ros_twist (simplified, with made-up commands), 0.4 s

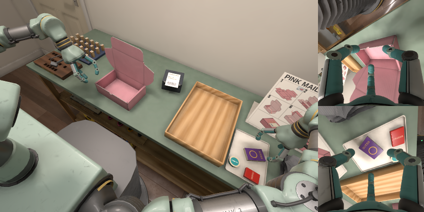R 537 -571 117, 0 0 -100, -60 80 0, 86, tips 0 -51 147, 44 25 147, -44 26 147. L 402 298 161, 0 -50 -87, 1 87 -50, 62, tips 0 39 146, 34 -19 146, -34 -19 147. Base. Camera 85 -248 680, 54 25 -80, 50 -86 7

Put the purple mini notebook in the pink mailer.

right_twist: {linear: {x: 0.000, y: 0.007, z: -0.031}, angular: {x: 0.00, y: 0.00, z: 1.75}}
right_gripper: {position: 0.085}
right_thumb: {thumb_x: 0.000, thumb_y: 0.000, thumb_z: 0.000}
right_index: {index_x: 0.000, index_y: 0.000, index_z: 0.000}
right_middle: {middle_x: 0.000, middle_y: 0.000, middle_z: 0.000}
left_twist: {linear: {x: 0.000, y: 0.000, z: 0.000}, angular: {x: 0.00, y: 0.00, z: 0.00}}
left_gripper: {position: 0.062}
left_thumb: {thumb_x: 0.000, thumb_y: 0.000, thumb_z: 0.000}
left_index: {index_x: 0.000, index_y: 0.000, index_z: 0.000}
left_middle: {middle_x: 0.000, middle_y: 0.000, middle_z: 0.000}
cmd_vel: {linear: {x: 0.000, y: 0.000}, angular: {z: 0.000}}
